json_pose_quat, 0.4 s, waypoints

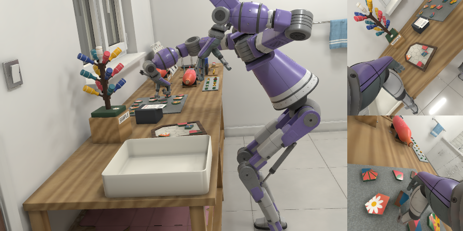R 586 -317 27, 6 7 -100, -68 -73 -10, 31, tips 16 15 108, 16 79 109, 6 44 74, -10 40 66. L 231 412 285, -27 18 -94, -94 16 30, 96, tips 15 12 123, 21 -106 124, 4 -106 125, -12 -107 122. Base. Camera 167 1962 560, 15 -95 -27, -99 -13 -11
{"right": {"position": [0.586, -0.317, 0.027], "rotation": [0.046, -0.930, 0.364, -0.017], "gripper": 0.031, "thumb": [0.016, 0.015, 0.108], "index": [0.016, 0.079, 0.109], "middle": [0.006, 0.044, 0.074], "ring": [-0.010, 0.040, 0.066]}, "left": {"position": [0.231, 0.412, 0.285], "rotation": [0.047, 0.626, -0.762, -0.159], "gripper": 0.096, "thumb": [0.015, 0.012, 0.123], "index": [0.021, -0.106, 0.124], "middle": [0.004, -0.106, 0.125], "ring": [-0.012, -0.107, 0.122]}, "base": [0.000, 0.000, 0.000]}

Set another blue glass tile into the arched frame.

{"right": {"position": [0.592, -0.320, 0.010], "index": [0.015, 0.079, 0.109], "ring": [-0.010, 0.041, 0.065]}, "left": {"position": [0.232, 0.412, 0.285]}}
